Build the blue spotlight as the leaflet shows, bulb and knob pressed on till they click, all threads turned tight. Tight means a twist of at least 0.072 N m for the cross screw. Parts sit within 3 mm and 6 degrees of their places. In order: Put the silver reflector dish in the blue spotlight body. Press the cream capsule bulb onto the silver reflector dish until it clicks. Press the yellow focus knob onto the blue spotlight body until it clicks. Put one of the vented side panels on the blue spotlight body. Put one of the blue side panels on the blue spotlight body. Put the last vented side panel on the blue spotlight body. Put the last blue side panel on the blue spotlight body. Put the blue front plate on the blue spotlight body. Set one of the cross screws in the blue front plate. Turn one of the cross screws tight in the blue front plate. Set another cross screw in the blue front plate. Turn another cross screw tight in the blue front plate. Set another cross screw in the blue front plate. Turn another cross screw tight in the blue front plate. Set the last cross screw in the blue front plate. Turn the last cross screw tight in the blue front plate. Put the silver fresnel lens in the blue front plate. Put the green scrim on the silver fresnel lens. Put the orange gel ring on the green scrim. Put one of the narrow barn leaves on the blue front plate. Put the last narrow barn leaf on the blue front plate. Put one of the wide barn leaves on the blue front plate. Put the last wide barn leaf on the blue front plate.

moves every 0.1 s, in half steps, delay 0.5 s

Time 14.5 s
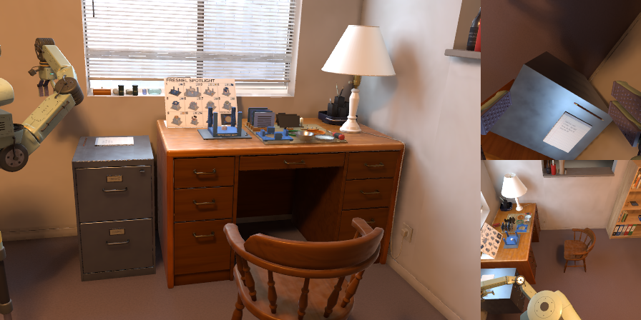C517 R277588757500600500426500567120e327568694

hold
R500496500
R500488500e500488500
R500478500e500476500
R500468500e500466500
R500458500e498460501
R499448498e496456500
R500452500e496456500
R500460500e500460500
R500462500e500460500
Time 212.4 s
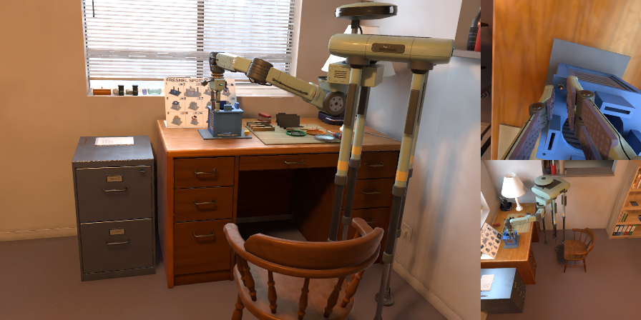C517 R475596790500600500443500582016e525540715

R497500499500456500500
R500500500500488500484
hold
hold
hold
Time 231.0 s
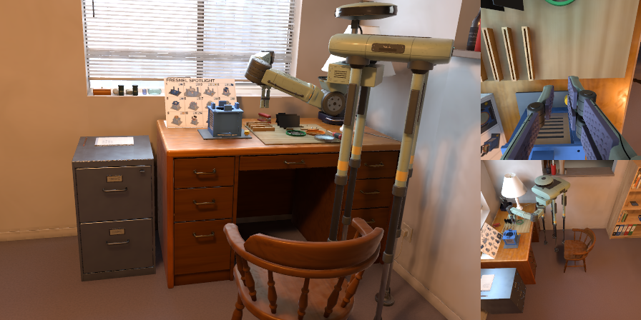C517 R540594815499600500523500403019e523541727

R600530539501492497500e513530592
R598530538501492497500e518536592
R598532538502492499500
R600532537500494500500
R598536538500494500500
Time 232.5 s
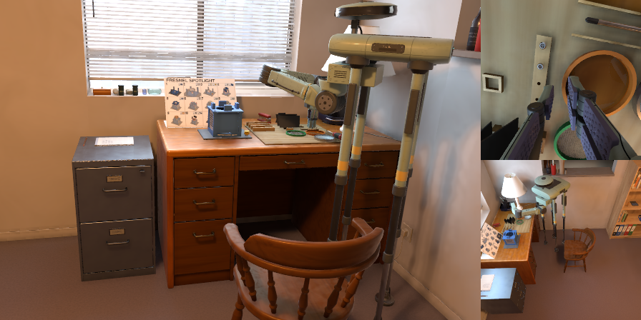C517 R608625851500600499542500409019e542552792

R500510500
R502520499
R501516497
hold
hold
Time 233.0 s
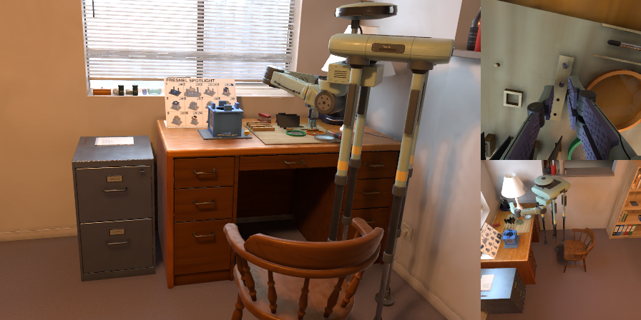C517 R610626858500600500543500410019e546554796

R498500501500500500481
hold
R500500500
hold
hold
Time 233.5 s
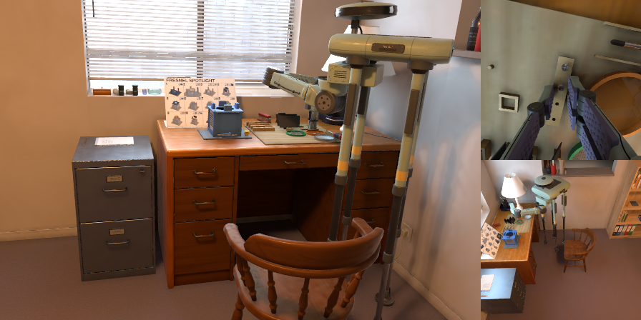C517 R610629857500600500543500410019e545555796

hold
hold
hold
R500490500
R498480501
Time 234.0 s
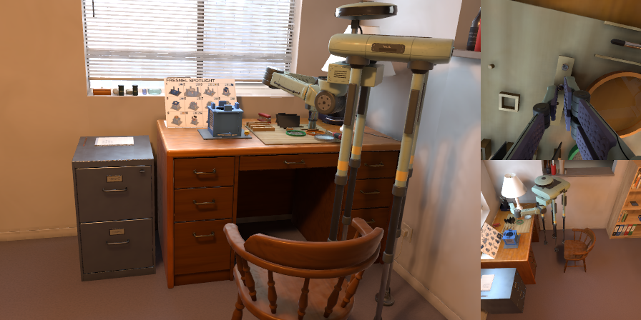C517 R610629858500600500543500410008e545555796

R486482498500494500500
R469486496500486500500
R456476493500478500500
R453456490500474500500
R468426494500482500500
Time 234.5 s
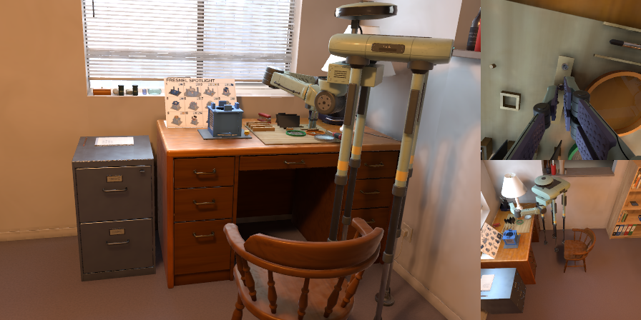C517 R610627858500600500542500409008e545554796

R483404497498490501500
R475402495498482501500
R454412490498468501500e485474465
R431440483499450498500e470498459
R414464481500436500500e465498448
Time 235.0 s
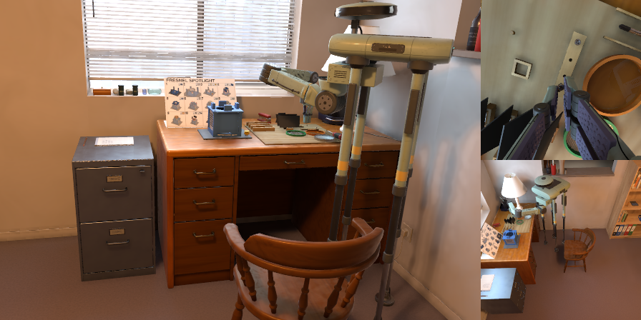C517 R601618856500600501557500418008e541550790

R411480480498428501500e469488444
R418486481498428501500e477482446
R424490483500430500500e477498455
R422490483500428500500e475512459
R427492483498428501500e481504463
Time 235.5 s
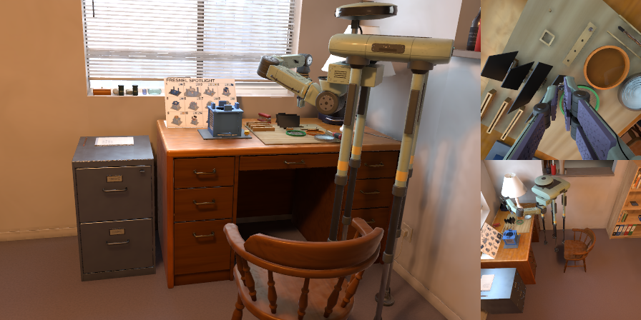C517 R589596853501600500579500439008e537542781

R431492483498428501500
R435490486501430502500
R435490486501430502500
R434492484498430501500e491500469
R435492486500430500500e486514473
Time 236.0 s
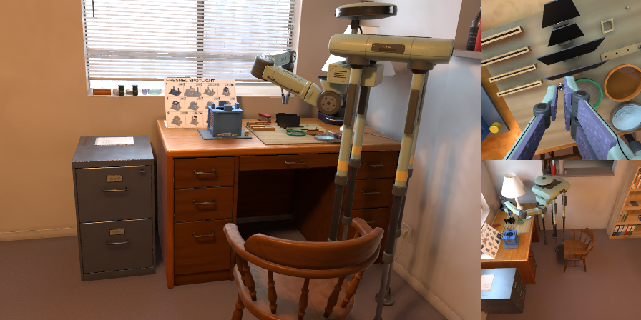C517 R569593848501600500600499496008e530541767

R436492485500430500500e490506476
R435490486498426501500
R436490485498428501500
R438492484501430502500
R436492485501430502500e495500478
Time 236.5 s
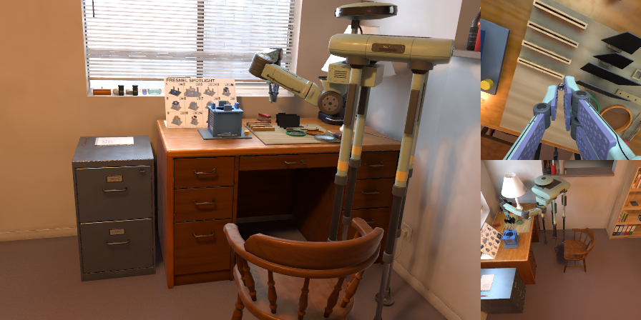C517 R548590843500600500576500565008e527538757

R435490486501428502500e490516485
R435492486500428500500
R434492484500428500500
R436490485500430500500
R434490484501430502500
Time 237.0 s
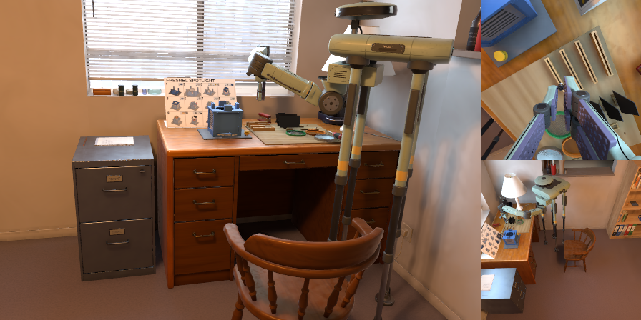C517 R531588839500600500518500598008e526537750

R431492483501430502500
R427492483498428501500
R427490483500430500500
R422488483501428502500
R418488481501428502500
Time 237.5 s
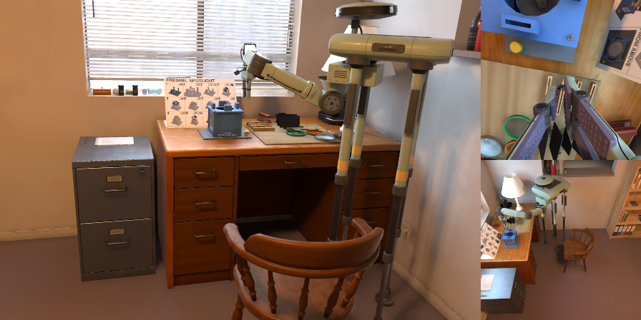C517 R513585835500600500452500588008e525537746

R417488482498430501500
R407488480498430501500
R404492479501434502500
R409514479501442502500
R427538483499458503500
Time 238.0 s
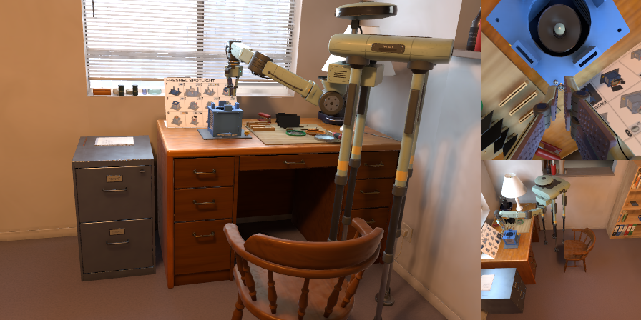C517 R494583830500600500410500543008e526535747

R454550490499476503500
R480548497
R496530500
R501510502500500500500
hold
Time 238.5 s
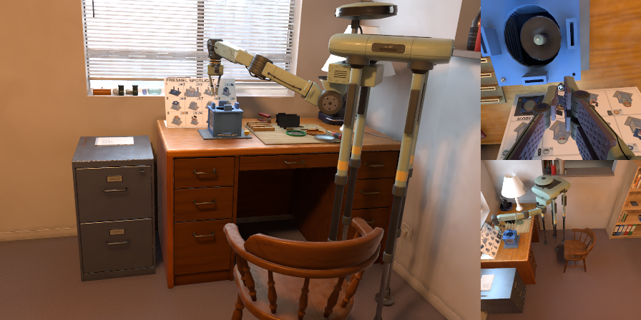C517 R468583824501600500403501478008e527539757

R500500500
hold
hold
R501504502
R501508502
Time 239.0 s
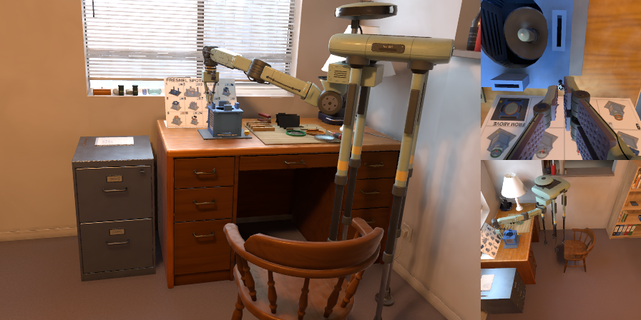C517 R464591823500600500404500471008e526544759

R500512500
R500512500
R500510500
R500510500
R500510500
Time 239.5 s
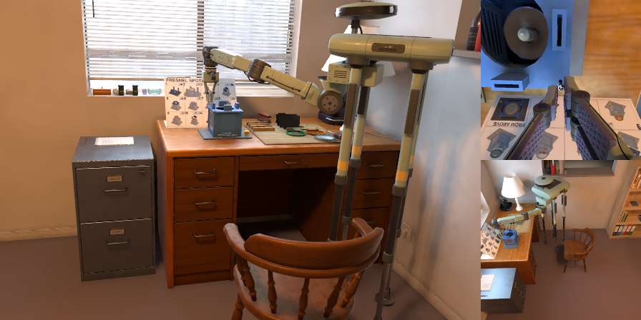C517 R464591824500600500404500471008e526544759

R501510502
R501510502
R500510500
R500506500
R500500500
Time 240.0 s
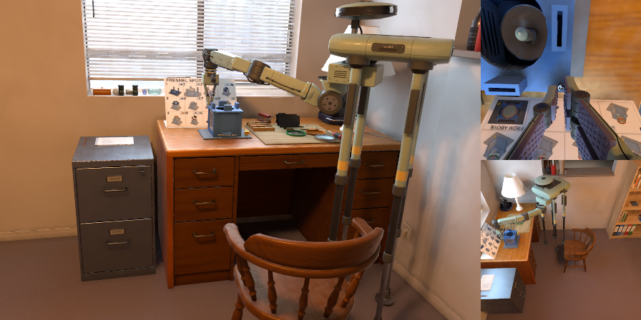C517 R464594823500600500404500471008e525545758

hold
hold
hold
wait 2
R503500501500548500500
R507500501500596500500
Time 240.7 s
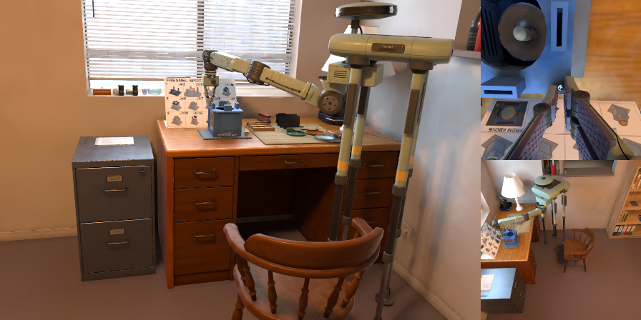C517 R464596824500600500404500471008e525546757

R509500500500614500500
R508500498500612500500
R507500496500616500500
R504500496500614500500
R504500496499614498500
R504500494500614500500
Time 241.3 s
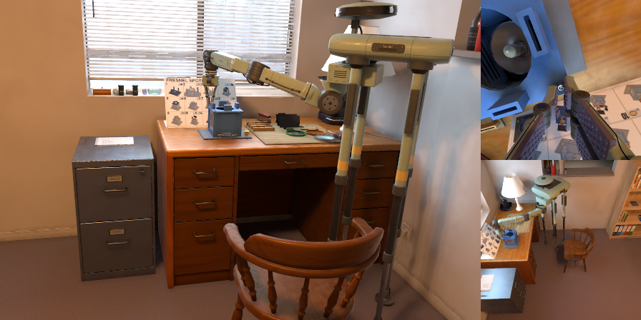C517 R465596824500600500401500516008e524546757

R502500495500616500500
R501500493500614500500
R499500494500616500500
R497500495499612498500
R496500496499616498500
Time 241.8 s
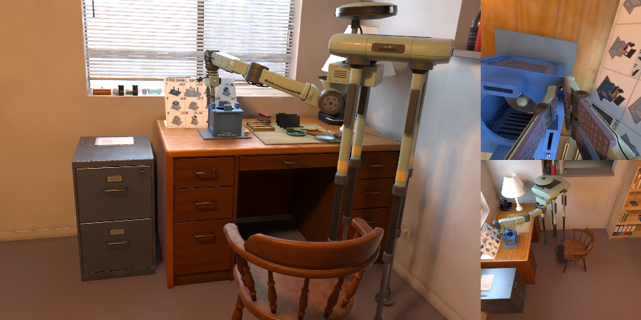C517 R466596822500600500470500595008e523547754

R496500496500616500500
R495500498500616500500
R495500498500616500500
R494500501500614500500
R495500503500614500500
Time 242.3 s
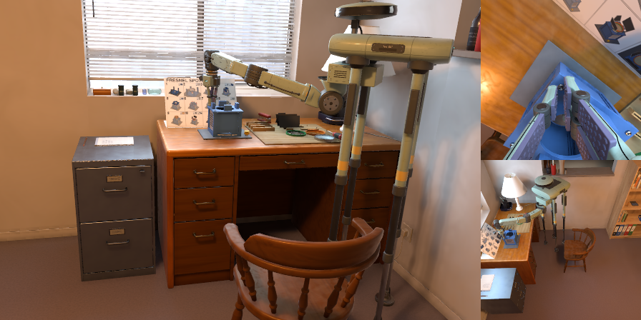C517 R466596821500600500570500572008e522548751

R495500503500614500500
R496500504500614500500
R496500506500614500500
R498500505500614500500
R499500507500614500500
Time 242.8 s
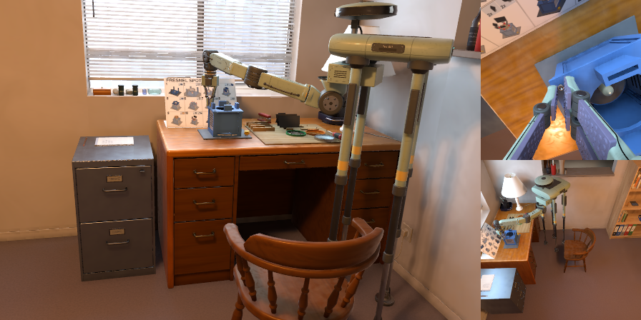C517 R464596820500600500596500471008e522550752

R501500506500616500500
R502500508500616500500
R503502505499606498500
R502500504500566500500
hold
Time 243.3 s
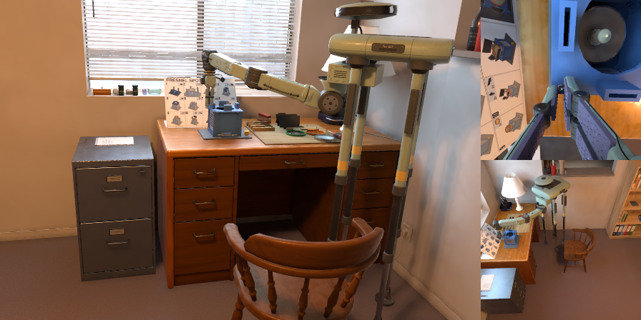C517 R463596822500600500519500402008e522551755

hold
R500500500500500500500
hold
R500500500500500500510
R500500500500500500508
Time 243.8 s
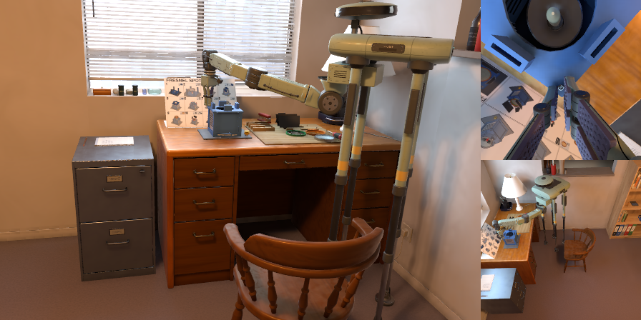C517 R463596823500600500439500421008e523552757

hold
R500502500
R500500500500492500500
R498500496500450500500
R497498495500406500500
R499498494500388500500
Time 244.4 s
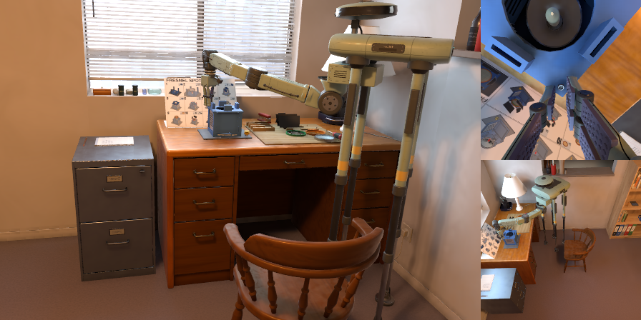C517 R463596823500600500439500421016e523552757

R501498493500384500500
R501500493500384500500
R502500495500380500500
R504500496500380500500
R504498496500382500500
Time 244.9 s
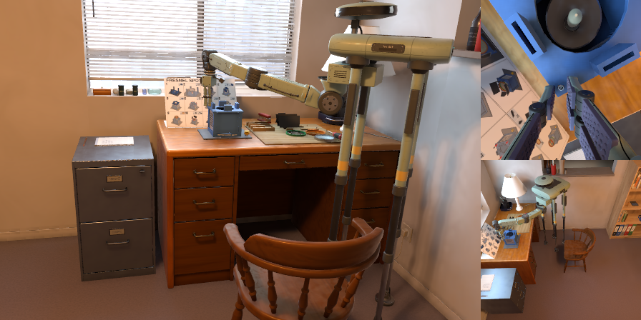C517 R463596822500600500471500404016e523552757

R505498497500382500500
R506500499500382500500
R506500499500384500500
R506500499500384500500
R506500504500382500500
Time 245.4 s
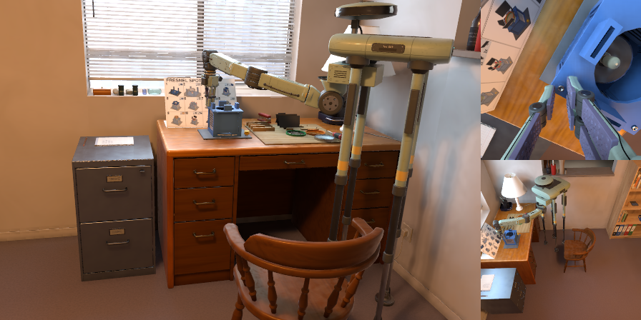C517 R463596821500600500580500440016e522551755

R506500504500384500500
R504500504500384500500
R503500505500384500500
R502500508500384500500
R501500506500384500500
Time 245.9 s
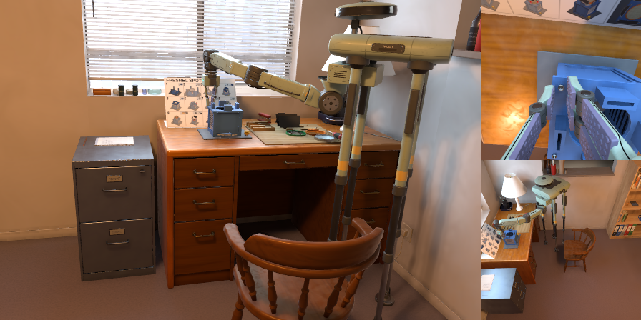C517 R465596820500600500589500545016e522549752

R498500505500382500500
R498498505500384500500
R496500506500384500500
R496500504500380500500
R495500503500382500500
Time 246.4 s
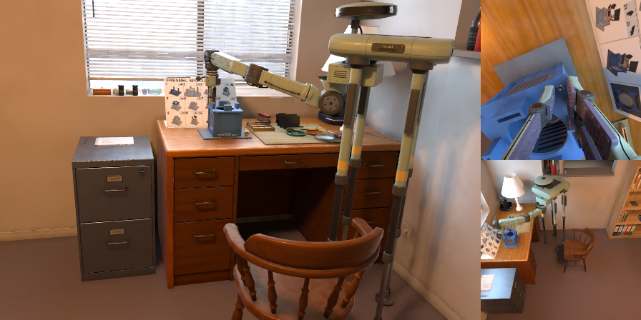C517 R466596822500600500500500600016e523548753

R494500501498382501500
R494500501500386500500
R494500501500394500500
R496500500500432500500
R500500500500476500484
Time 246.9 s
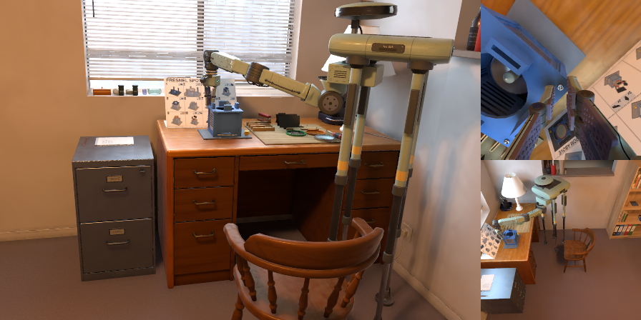C517 R465596823500600500410500544016e524547755

hold
hold
hold
hold
hold
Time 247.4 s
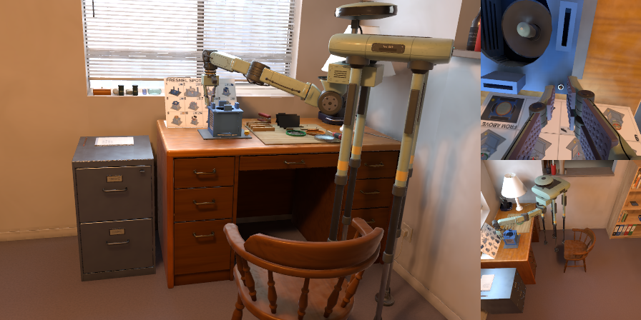C517 R464596824500600500407500463016e525546758

R500500500500508500500
R503500501500550500500
R505500502500594500500
R506500499500614500500
R506500499500616500500
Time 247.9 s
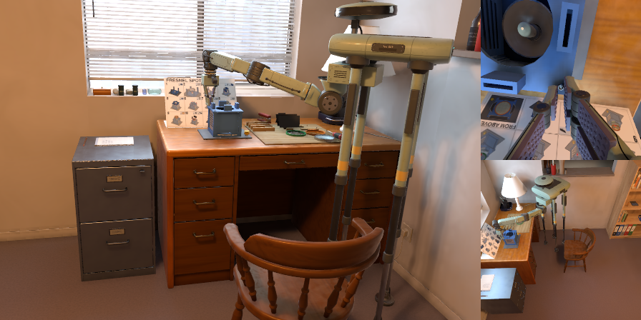C517 R464596823500600500408500461008e524546758

R505500497500618500500
R504502496500618500500
R503502496500616500500
R502502495499616498500
R501502493500618500500
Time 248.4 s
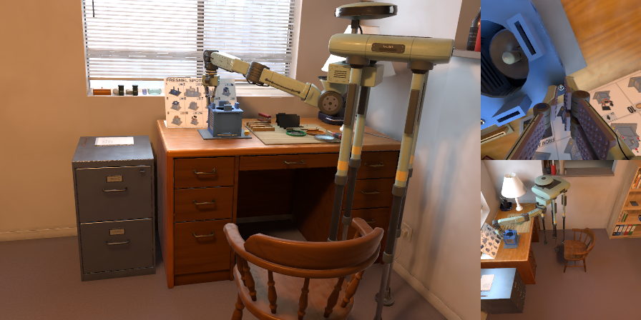C517 R465596824500600500404500529008e524547756

R499502494502618499500
R497502495499620498500
R496502496500616500500
R496502496500616500500
R494502496500618500500
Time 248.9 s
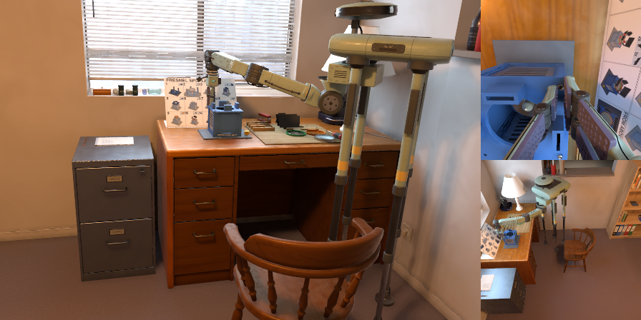C517 R466596822500600500483500599008e523548754

R493502499500616500500
R493502499500618500500
R494502501500618500500
R493502504500620500500
R493502504500620500500
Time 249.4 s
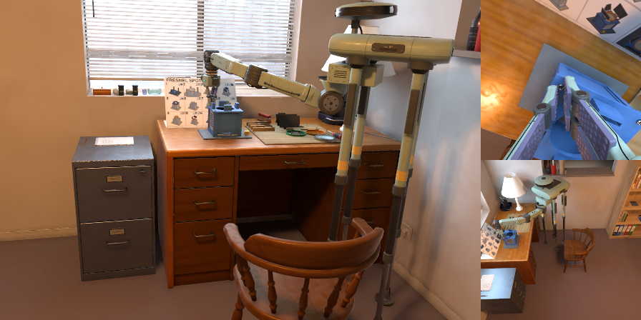C517 R465596821500600500581500558008e522549752

R494502505500618500500
R496502506502616499500
R496502506502620499500
R499502507500620500500
R499502507500618500500
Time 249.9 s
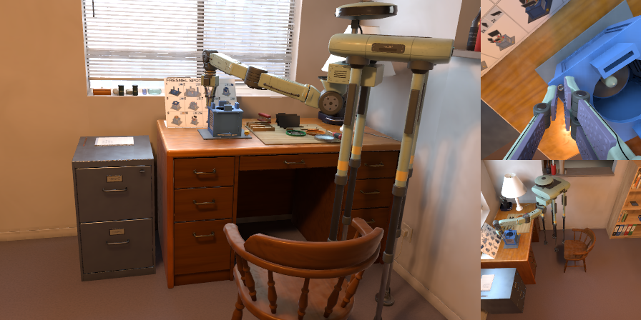C517 R464596820500600500588500452008e522551754

R502502508500618500500
R503502505500610500500
R502502504500570500500
hold
R500502500500504500500
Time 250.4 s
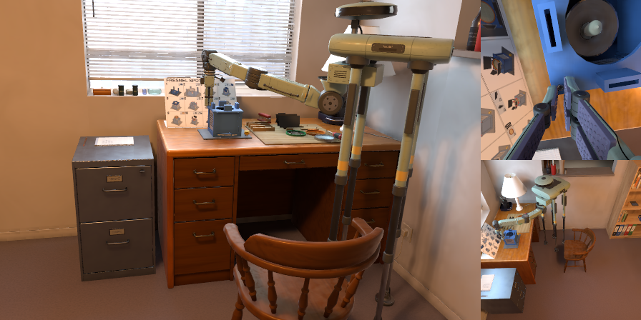C517 R463596822500600500497500400008e523552757

hold
hold
R500502500502498499510
R500502500500498500508
R500500500500500500500
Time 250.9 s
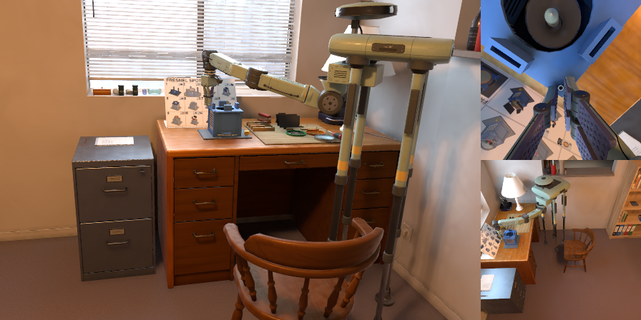C517 R463596823500600500438500422008e523552758

hold
R500500500500492500500
R499500498500450500500
R497498495500406500500
R496498493500386500500
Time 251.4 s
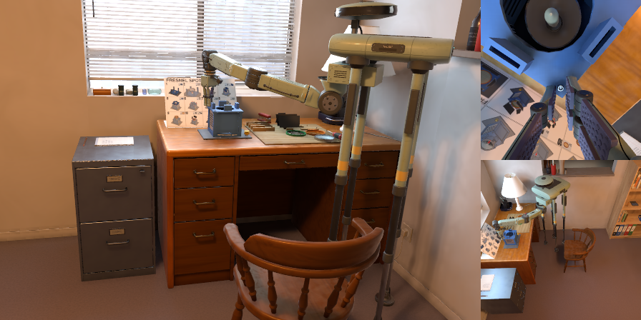C517 R463596823500600500438500421014e523552757

R499498494500382500500
R502500495500384500500
R501500493500384500500
R504500494500380500500
R504500496500380500500
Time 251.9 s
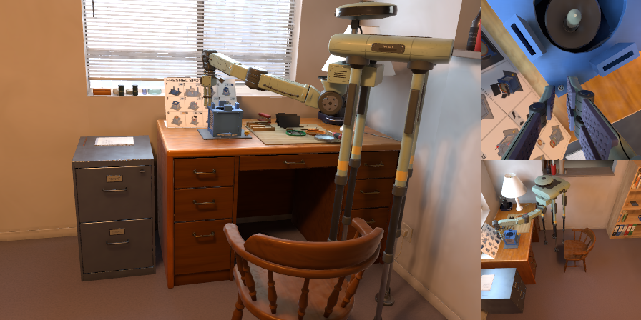C517 R463596822500600500481500402016e523552757

R505498497500384500500
R506498499500382500500
R506500499500382500500
R506500499500382500500
R505500502500382500500
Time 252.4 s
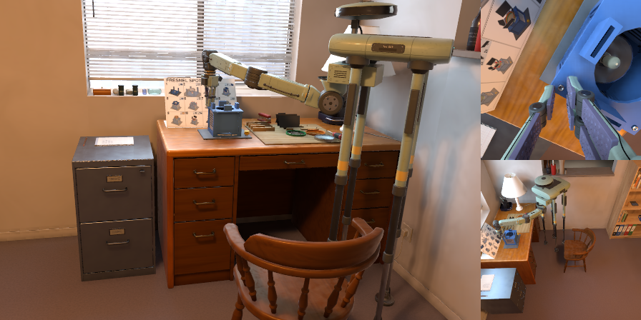C517 R463596821500600500579500439016e522551754

R506500504500380500500
R505500506500384500500
R503500505500382500500
R501500506500384500500
R502500508500382500500
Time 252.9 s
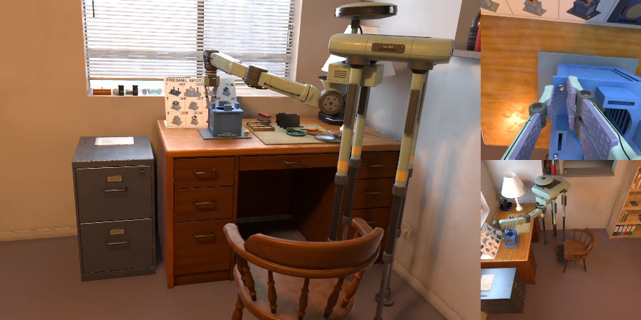C517 R465596820500600500590500545016e522550752

R499500507500380500500
R498500505500382500500
R498500505500382500500
R496500504500382500500
R493498504500382500500
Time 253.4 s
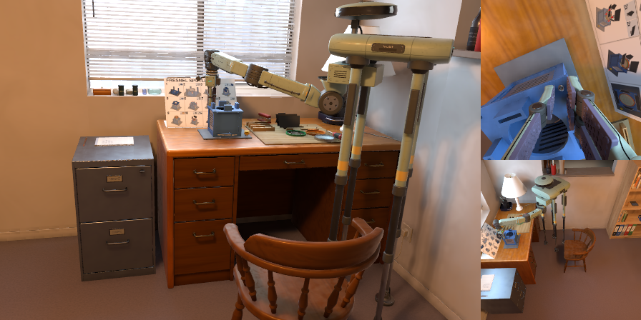C517 R466596822500600500501500600016e523548753

R494498501500380500500
R493500499500382500500
R494502501500392500500
R496502502500434500500
R500500500500476500484
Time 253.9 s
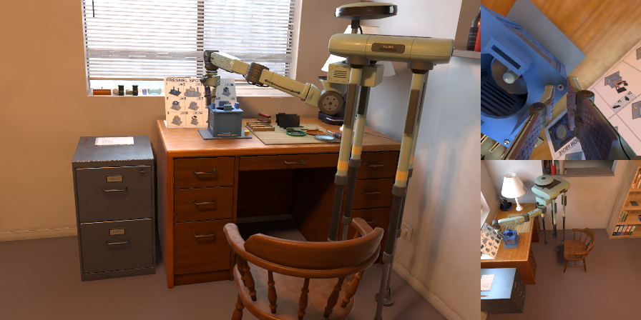C517 R465596823500600500410500544016e524547756

hold
hold
hold
hold
hold
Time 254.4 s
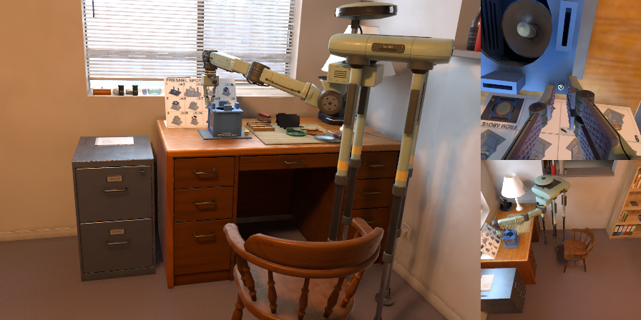C517 R464596824500600500408500461016e524547758

R500500500500508500500
R503500501500548500500
R505500502500592500500
R507500501500612500500
R506500499500618500500
